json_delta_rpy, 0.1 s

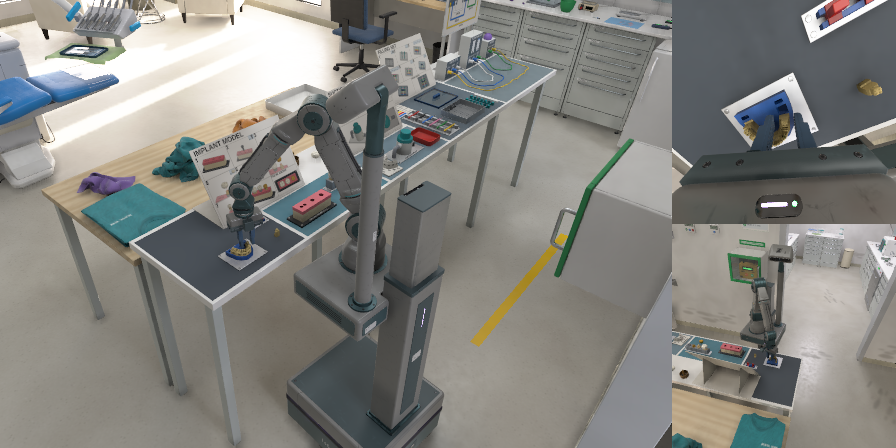R 378 244 42, 0 0 -100, -28 -96 0, 28. Base. Camera -815 1036 1179, 56 -57 -60, -70 -71 3

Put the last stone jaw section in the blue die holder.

{"arm": {"position": {"x": 0.1, "y": -4.8, "z": 14.9}, "rotation": {"roll": 0.0, "pitch": 0.0, "yaw": 1.5}}}
